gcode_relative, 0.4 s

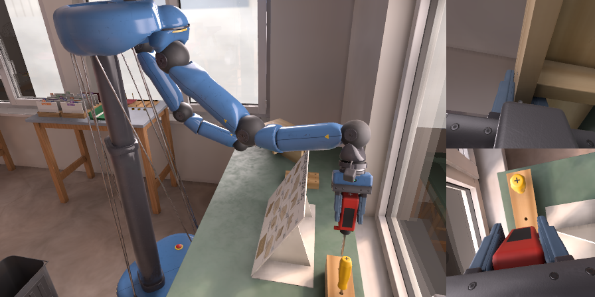R 330 -813 1065, -22 -27 -94, -76 65 0, 46. L 646 -16 933, 100 8 0, 0 0 -100, 19. Base. Camera -248 -1307 1648, 37 81 -46, 90 -44 -6

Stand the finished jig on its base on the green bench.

T1 G91 G1 X-8.0 Y-4.9 Z-3.2 A0.1 B0.6 C-0.6 S36.1
T2 G91 G1 X0.0 Y0.0 Z0.0 A0.0 B0.0 C0.0 S0.0
